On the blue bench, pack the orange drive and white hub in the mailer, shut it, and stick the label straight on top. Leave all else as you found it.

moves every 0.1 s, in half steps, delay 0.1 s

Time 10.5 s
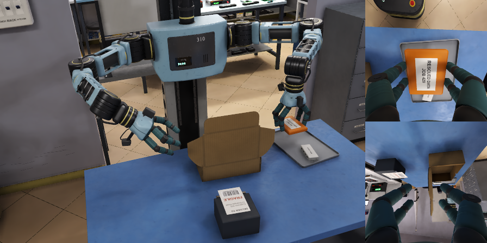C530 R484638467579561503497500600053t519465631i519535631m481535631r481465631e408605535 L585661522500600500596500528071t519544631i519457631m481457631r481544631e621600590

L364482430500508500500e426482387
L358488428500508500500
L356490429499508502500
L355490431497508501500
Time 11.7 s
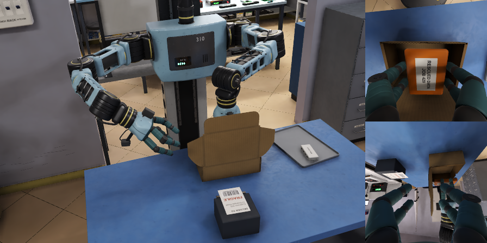C530 R483638466579561503497500600053t519465631i519535631m481535631r481465631e408605535 L526657491500600501599499517071t519544631i519457631m481457631r481544631e572598552

hold
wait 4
L503498503
hold
L503498503
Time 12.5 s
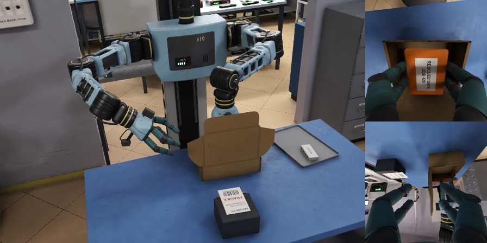C530 R484638466579561503497500600053t519465631i519535631m481535631r481465631e408605535 L525657491500600500599500517071t519544631i519457631m481457631r481544631e572598552

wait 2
L504516500
L504536495
L504560495
L503576499
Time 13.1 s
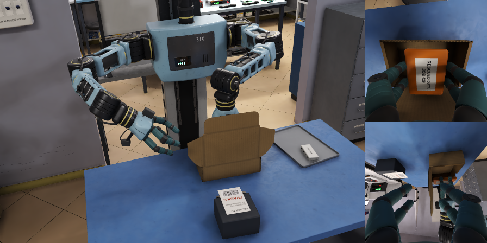C530 R484638467579561503497500600053t519465631i519535631m481535631r481465631e408605535 L526661490500600500599500517071t519544631i519457631m481457631r481544631e571601552

L502578501
L501572503
L501554503
L500538504e492516499
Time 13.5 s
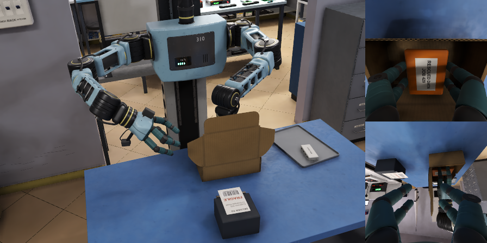C530 R484638466579561503497500600053t519465631i519535631m481535631r481465631e408605535 L526674490500600500599500517071t519544631i519457631m481457631r481544631e570608551

L501520503
L503508503
hold
hold
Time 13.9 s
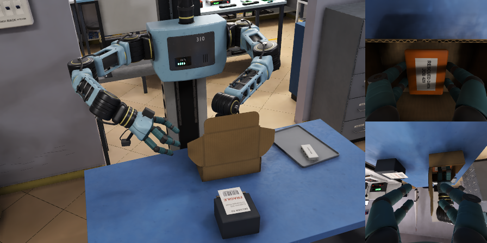C530 R484638466579561503497500600053t519465631i519535631m481535631r481465631e408605535 L526678490500600500599500517071t519544631i519457631m481457631r481544631e570609551

hold
L501498503t500493500i500511500m500511500r500490500
Lt500501500i500501500m500501500r500501500
Lt500502500i500498500m500498500r500502500
Lt500504500i500496500m500496500r500504500
Lt500505500i500494500m500494500r500505500
hold
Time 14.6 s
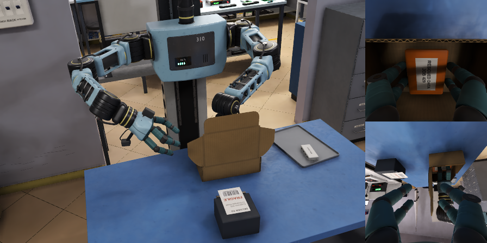C530 R484638467579561503497500600053t519465631i519535631m481535631r481465631e408605535 L526678490500600500599500517079t519548631i519453631m481453632r481548631e570609551

Lr500502500
hold
L501488503
L501466503
L503436503
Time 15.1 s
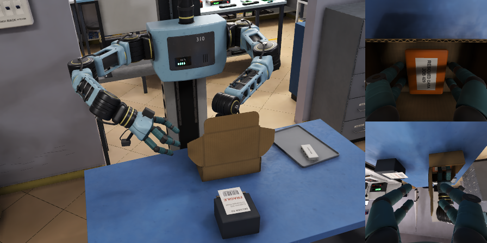C530 R484638466579561503497500600053t519465631i519535631m481535631r481465631e408606535 L526677490500600500599500517085t519551631i519450631m481450632r481550631e570608551

L503408503
L522398509
L554400515500502500500e548446514
L592424523
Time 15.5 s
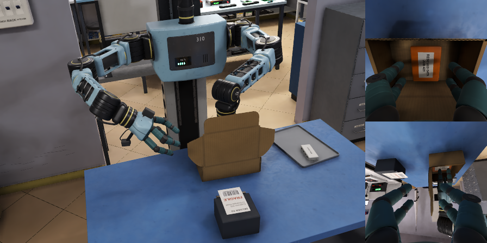C530 R483638466579561503497500600053t519465631i519535631m481535631r481465631e408606535 L528663490500600500599500517085t519551631i519450631m481450631r481550631e575600552

L621454530502504501500
L638482532502506501500
L644498532502506501500
L647506529500506500500e591502553
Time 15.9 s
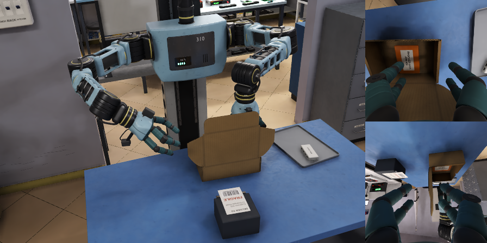C530 R484638467579561503497500600053t519465631i519535631m481535631r481465631e408606535 L547655494500600499599500514085t519551631i519450631m481450631r481550631e593597560

L649512526501506498500e580502555
L647518519501506498500
L648524512503506499500
L641528507
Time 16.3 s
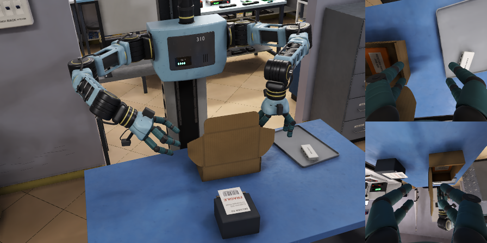C530 R484638467579561503497500600053t519465631i519535631m481535631r481465631e408606535 L572657498500600500599500511085t519551631i519450631m481450631r481550631e605598569

L631526506500504500500
L612524505500504500500
L588518504499504497500
L561512504e506500507
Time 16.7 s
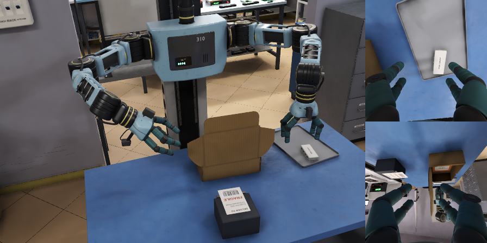C530 R484638467579561503497500600053t519465631i519535631m481535631r481465631e408606535 L592661499499600500600501509085t519551631i519450631m481450631r481550631e610601573

Le501496503
L512500502
hold
hold
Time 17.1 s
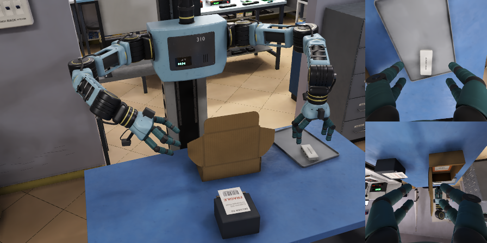C530 R484638467579561503497500600053t519465631i519535631m481535631r481465631e408606535 L600663499500600500600500508085t519551631i519450631m481450631r481550631e611601575

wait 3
L497498501
hold
L497500501
hold
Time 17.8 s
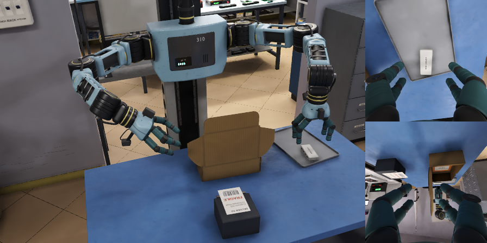C530 R484638467579561503497500600053t519465631i519535631m481535631r481465631e408606535 L599663499500600500600500508085t519551631i519450631m481450631r481550631e611601575

hold
hold
L499518504t500494500i500505500m500505500r500495500
L499538504t500488500i500511500m500511500r500489500
L500558506t500488500i500511500r500489500
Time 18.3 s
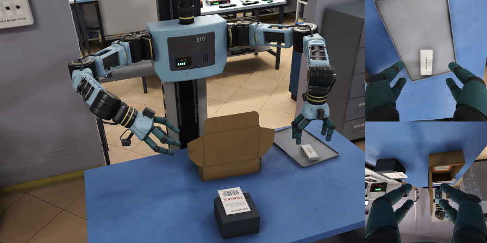C530 R484638467579561503497500600053t519465631i519535631m481535631r481465631e408606535 L599664499500600500600500508080t519548631i519451631m481452631r481548631e611602575

L500568504t500488500i500511500m500511500r500489500
L500562504t500494500i500511500m500511500r500489500
L499548504t500495500i500504500m500505500r500495500
L499528504500502500500t500496500i500505500m500505500r500495500
